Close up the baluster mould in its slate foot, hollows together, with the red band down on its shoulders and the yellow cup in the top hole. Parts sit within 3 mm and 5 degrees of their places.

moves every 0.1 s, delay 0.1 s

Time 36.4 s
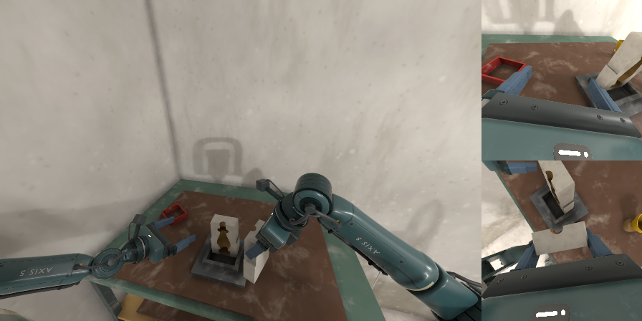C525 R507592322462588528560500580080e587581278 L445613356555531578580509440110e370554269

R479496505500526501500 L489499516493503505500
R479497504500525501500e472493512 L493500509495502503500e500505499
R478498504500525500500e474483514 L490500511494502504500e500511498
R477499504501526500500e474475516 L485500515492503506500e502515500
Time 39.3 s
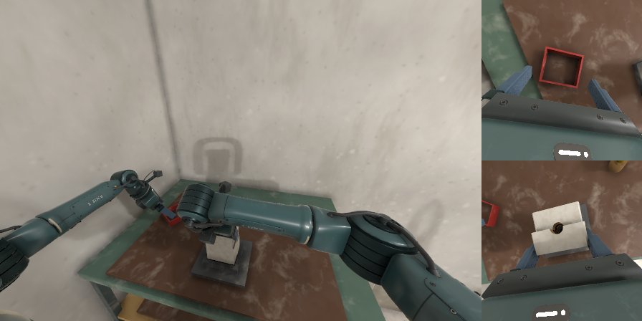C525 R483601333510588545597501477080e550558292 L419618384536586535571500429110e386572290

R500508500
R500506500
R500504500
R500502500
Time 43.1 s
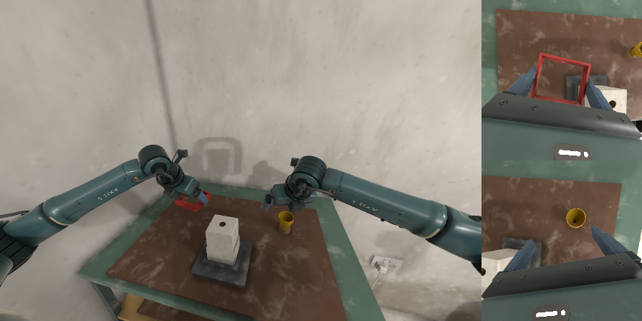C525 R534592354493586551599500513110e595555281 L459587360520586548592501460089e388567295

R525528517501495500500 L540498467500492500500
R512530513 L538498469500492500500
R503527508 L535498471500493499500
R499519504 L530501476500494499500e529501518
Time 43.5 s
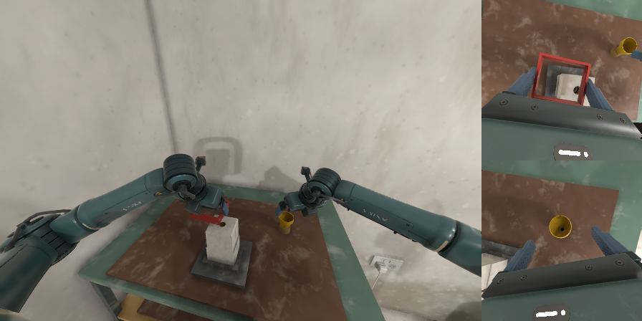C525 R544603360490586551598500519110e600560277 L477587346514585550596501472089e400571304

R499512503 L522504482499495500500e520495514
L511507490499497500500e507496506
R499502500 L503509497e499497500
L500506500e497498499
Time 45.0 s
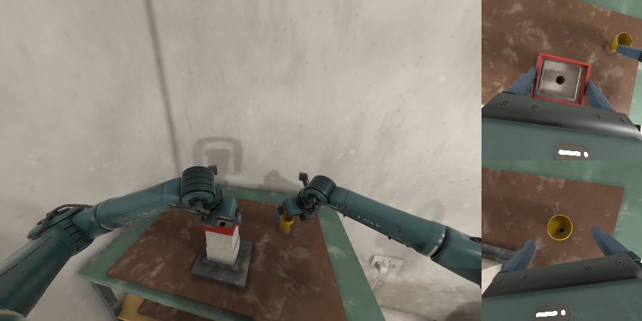C525 R543608362490586551598500519110e598563278 L484590341513586550597499477089e407570309

L501505499
L500507499
L500510500
L500516500
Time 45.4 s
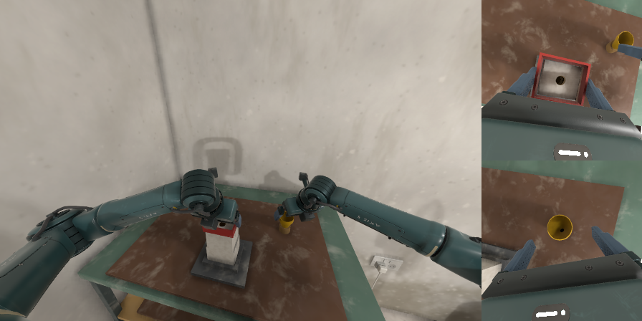C525 R543608362490586551598500519110e598563278 L484592341513586550597499477089e407571308

L500521500500500499500
L500524500
L500526500
L500522499
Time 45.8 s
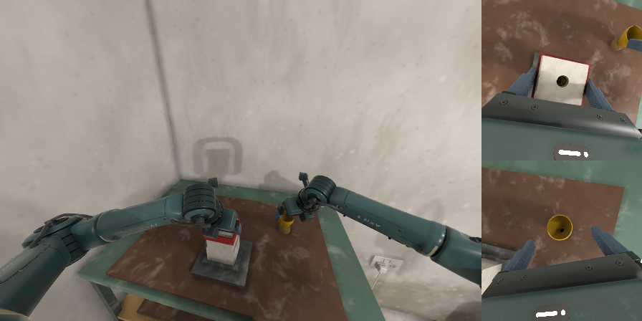C525 R543608362490586551598500519110e598563278 L484601341513586550597499477089e405575306

L500515499
L500510500
L500507500
hold
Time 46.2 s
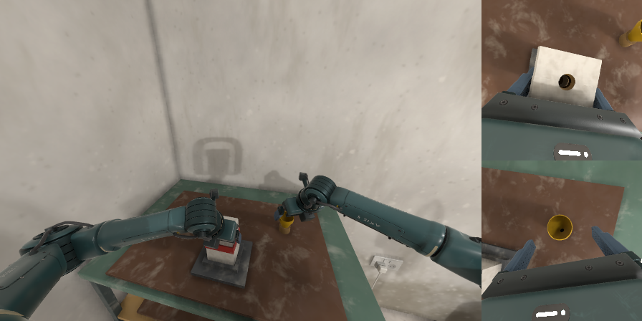C525 R543608362490586551598500519110e598563278 L484609341513586550597499477089e404578303

hold
R499504503500500500466 L500502500500500500521
R497509507 L500501500
R496515512499499500500
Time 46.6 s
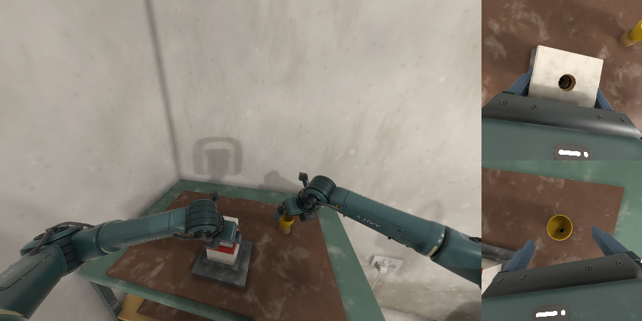C525 R543608362490585551598500519108e598563278 L484610341512586550597500477093e404578304

R495520514
R496521513
R497518511
R499512508
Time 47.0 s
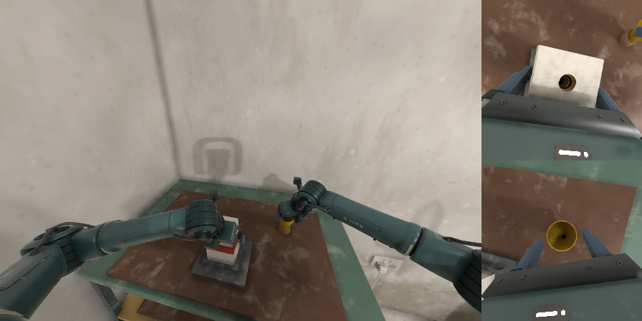C525 R541616368490586550598501520076e592567281 L484610341513586550597499477110e404578303

R499508504500500500476
R500504502
R500502501
hold
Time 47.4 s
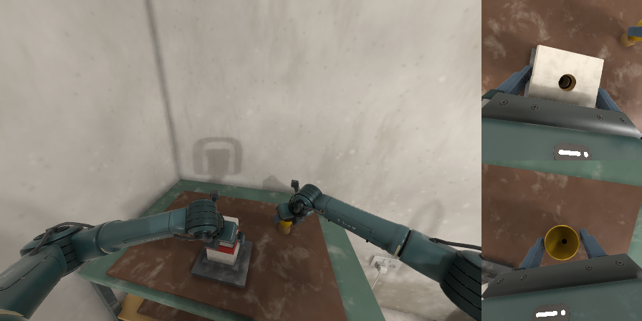C525 R541620370490586550598501519063e589568282 L484610341513586550597499477110e404578303

hold
hold
hold
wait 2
L500493500
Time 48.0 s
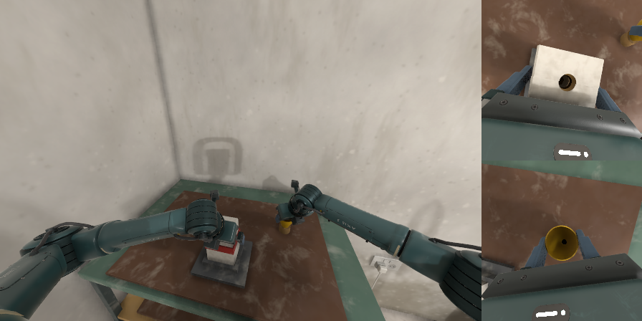C525 R541620370490586550598501519055e589568282 L484610341513586550597499477110e404578303

R500499500 L500485499
R500494500 L500473499
R500485500 L499462499
R499472500 L498454499
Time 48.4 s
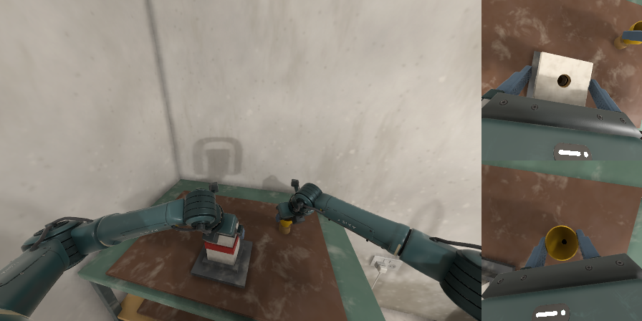C525 R541619370490586550598501519055e590568282 L484601341513586550597499477110e405576305

R497461499500501501500 L496452501
R491456495 L488459511500499500500
R483457491500501500500 L480470523500498500500
R472463486500501500500 L473486533499497500500
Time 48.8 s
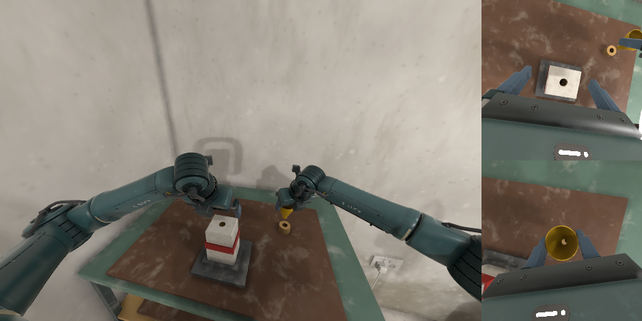C525 R538602368490586550598501518055e591561283 L480582344513585550597499478110e406567309

R464472481500501500500 L469501538499497500500
R460477478500501500500 L467508539500497501500
R459480477500501500500 L468509539500497501500
R458480477500501500500 L468509539500497500500
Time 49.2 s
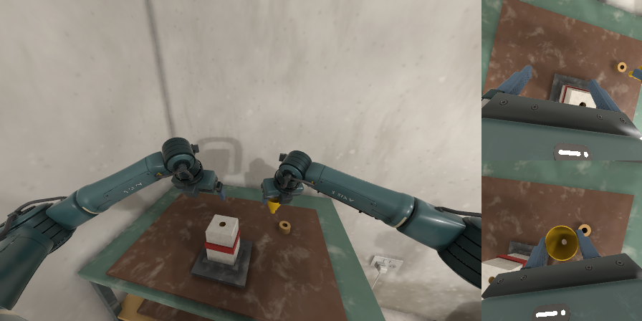C525 R523590360491586550599501517055e587555286 L467582360510586550598499482110e399565305

R458481477500501500500 L468509539500498500500
R458481477500501500500 L470509537500498500500
R459481477500501500500 L473508534500497500500
R459481477499502500500 L477506528
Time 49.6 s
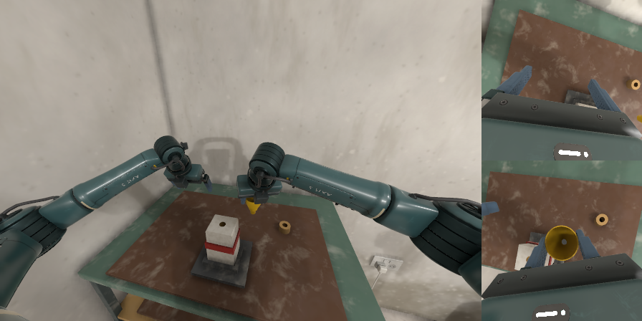C525 R505581349492586551599501515055e577550290 L453586376508587549599499485110e396565302

R459482477 L482505522500498501500
R462485479500501500500 L488503515
R467491481 L493502509
R480504489 L498501504
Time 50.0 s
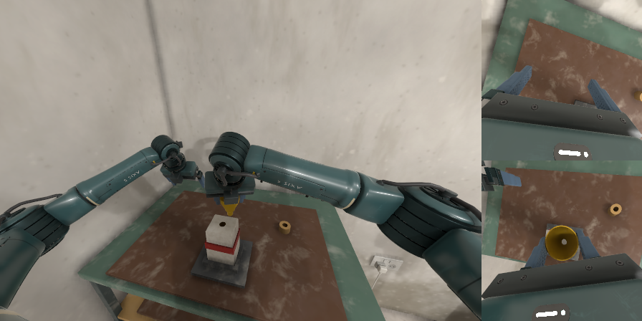C525 R486574339493586551599501513055e560544293 L445588385506587549599500488110e397564303

R492516496500500501500
R498517499
R500511500 L500500500
R500505500
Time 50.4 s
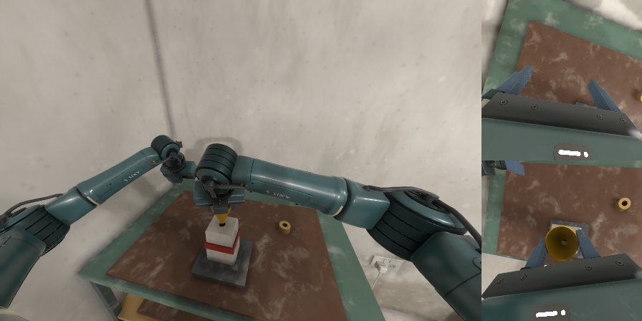C525 R484579337492586550599501513055e559546293 L445588385506587549599500488110e397564303

hold
hold
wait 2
R500501502
R500503504
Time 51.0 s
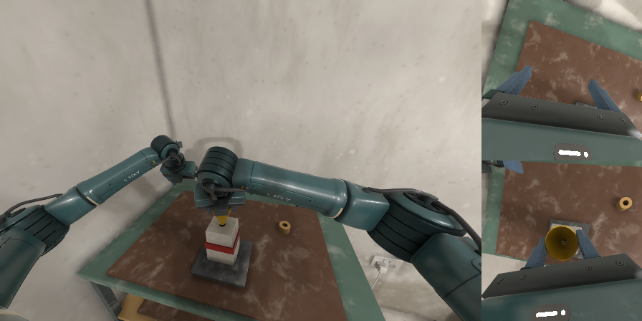C525 R484580338492586550599502513055e560547293 L445588385506587549599500488110e397564303

R500504505
R500503505
R500504503
R500506501
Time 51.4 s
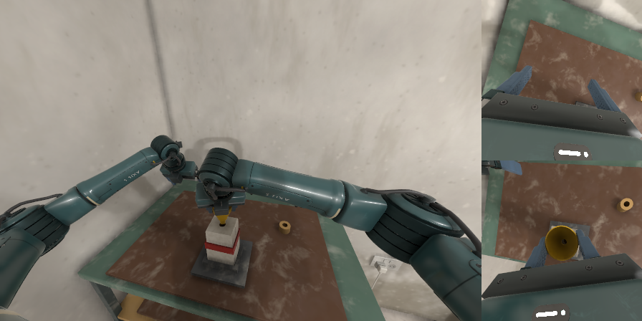C525 R484582340492586550599502513055e559548293 L445588385506587549599500488110e397564303

R500508500
R500510500
R500510500
R500509500
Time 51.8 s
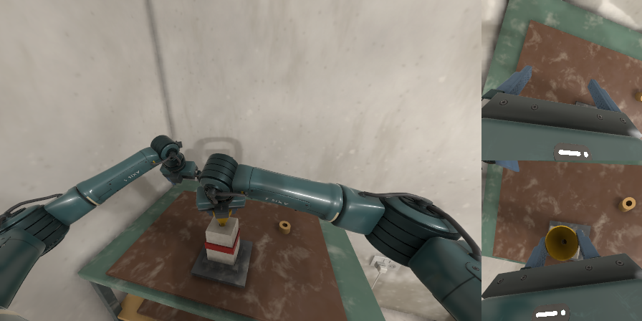C525 R484585340492586550599502513055e559549293 L445588385506587549599500488110e397564303

R500508500
R500506500
R500504500
hold
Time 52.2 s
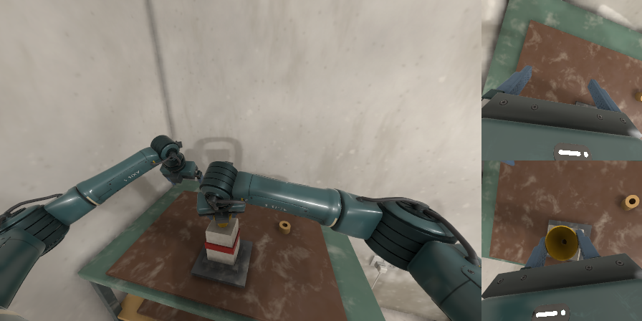C525 R484588340492586550599502513055e560551293 L445588385506587549599500488110e397564303

hold
R501501500500500500530
hold
hold
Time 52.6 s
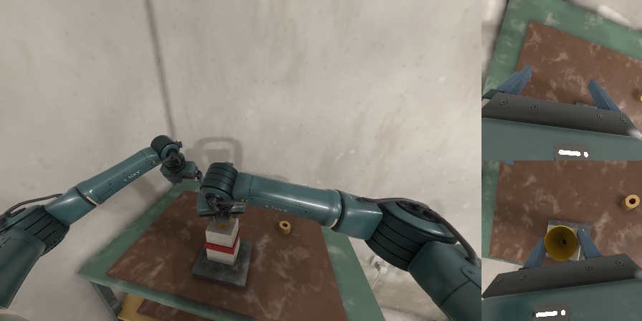C525 R484589340492586551599502513063e560551293 L445588385506587549599500488110e397564303

hold
hold
hold
R500500500500500500525
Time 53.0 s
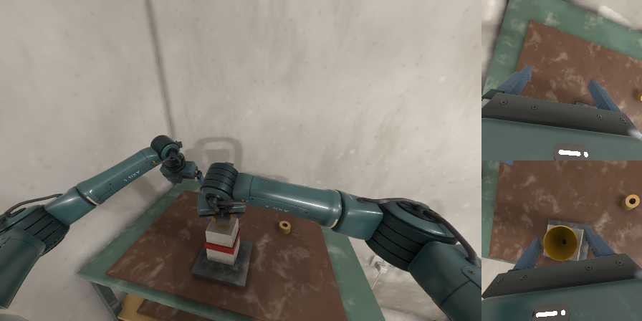C525 R484589340492586551599502513085e560552293 L445588385506587549599500488110e397564303

R499499500
R500496498
R501490494
R502480488
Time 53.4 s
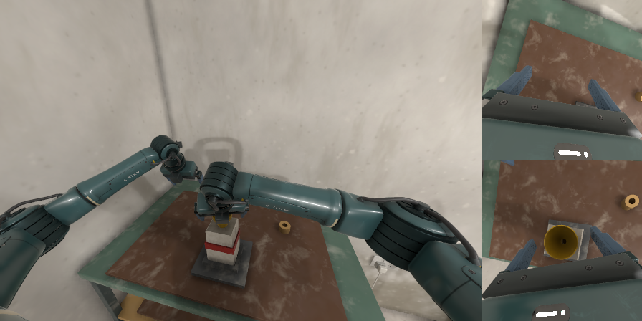C525 R484588339492586551599502513109e560551293 L445588385506587549599500488110e397564303

R503469482
R508462478
R516461478
R521466481
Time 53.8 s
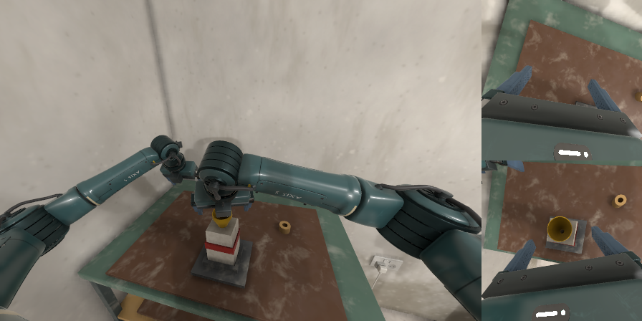C525 R487574331492586551599501513110e562545293 L445588385506587549599500488110e397564303

R520473485
R515481489e514486496
R510488493e511486496
R506493496
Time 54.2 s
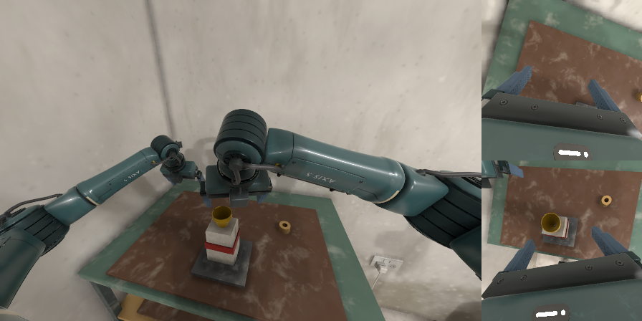C525 R494563325492586551599501513110e569538291 L445588385506587549599500488110e397564303

hold
hold
hold
hold
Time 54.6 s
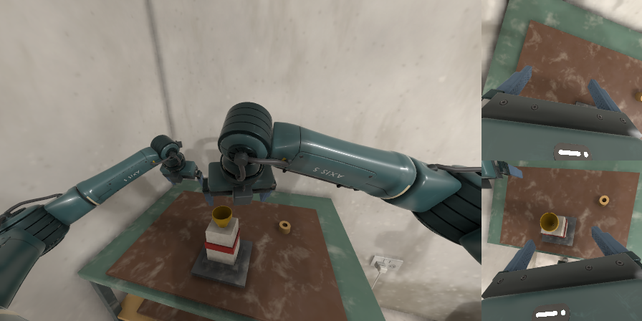C525 R495562324492586551599501513110e571536290 L445588385506587549599500488110e397564303

hold
hold
hold
hold
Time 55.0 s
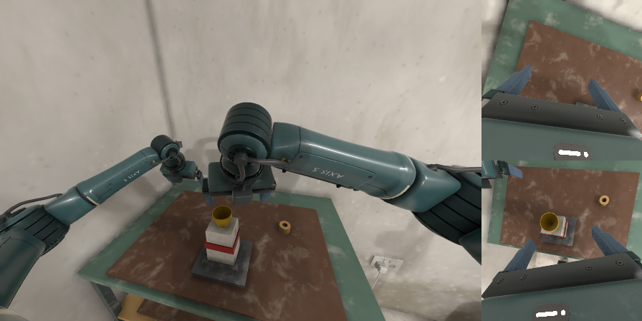C525 R495562324492586551599501513110e571536290 L445588385506587549599500488110e397564303

hold
hold
hold
hold
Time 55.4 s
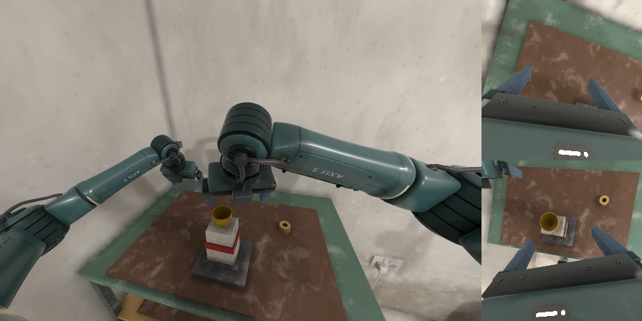C525 R495562324492586551599501513110e571536290 L445588385506587549599500488110e397564303

done
